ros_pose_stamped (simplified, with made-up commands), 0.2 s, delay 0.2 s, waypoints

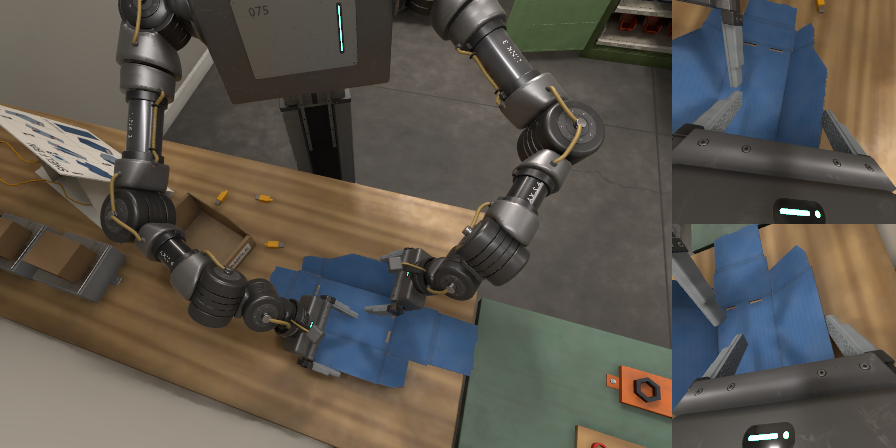R 630 -2 49, 25 62 -74, 90 -42 -5, 110. L 523 92 70, -25 -62 -74, -91 42 -5, 110. Base. Camera 789 33 843, -48 -2 -88, 11 99 -8
right_pose: {position: {x: 0.6300, y: -0.0016, z: 0.0486}, orientation: {x: -0.792, y: -0.494, z: -0.290, w: 0.212}}
right_gripper: {position: 0.1100}
left_pose: {position: {x: 0.5229, y: 0.0923, z: 0.0696}, orientation: {x: 0.495, y: -0.791, z: 0.212, w: 0.290}}
left_gripper: {position: 0.1100}
base: {forward: 0.0000, left: 0.0000, turn_left: 0.000}

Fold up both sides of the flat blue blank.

right_pose: {position: {x: 0.6285, y: -0.0005, z: 0.0483}, orientation: {x: -0.789, y: -0.499, z: -0.290, w: 0.212}}
left_pose: {position: {x: 0.5318, y: 0.0880, z: 0.0786}, orientation: {x: 0.503, y: -0.786, z: 0.200, w: 0.298}}
left_gripper: {position: 0.0700}
base: {forward: -0.0001, left: 0.0000, turn_left: 0.000}
